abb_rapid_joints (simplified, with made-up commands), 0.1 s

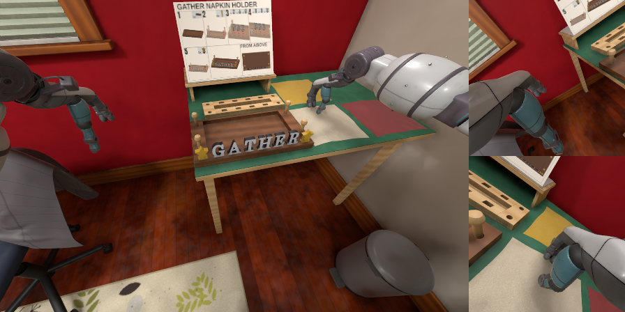R joints 99 66 -60 82 71 -59 15, 851 -548 23, -4 0 -100, 100 1 -4, 40, tips 21 28 153, 29 88 154, 6 88 155. L joints 82 49 -27 120 48 -98 40, 731 279 135, 0 0 -100, -100 0 0, 119, tips 22 14 152, 30 -130 154, 6 -130 154. Torso joints 272. Base. Camera 257 -18 458, 65 -15 -75, -23 -97 0
T_ROB_R: MoveAbsJ [99.4,66.2,-60.5,82.4,70.7,-59.1,14.7], v10, fine, tool0;
T_ROB_R: g_MoveTo 40.1;
T_ROB_R: Set_thumb [21.4,27.9,153.2];
T_ROB_R: Set_index [29.5,88.4,154.5];
T_ROB_R: Set_middle [5.8,88.3,154.6];
T_ROB_L: MoveAbsJ [81.8,49.0,-26.9,120.0,47.7,-98.2,39.9], v10, fine, tool0;
T_ROB_L: g_MoveTo 119.0;
T_ROB_L: Set_thumb [21.5,13.6,151.9];
T_ROB_L: Set_index [29.9,-129.6,153.6];
T_ROB_L: Set_middle [5.8,-130.1,154.5];
Set_torso [271.8];
Set_base [0.0,0.0,0.0];

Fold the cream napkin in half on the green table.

T_ROB_R: MoveAbsJ [99.1,66.1,-60.5,82.2,70.6,-58.8,14.7], v20, fine, tool0;
T_ROB_R: g_MoveTo 40.3;
T_ROB_R: Set_thumb [21.5,27.6,153.2];
T_ROB_R: Set_index [29.4,88.5,154.4];
T_ROB_R: Set_middle [5.8,88.4,154.6];
Set_base [0.1,0.0,0.0];
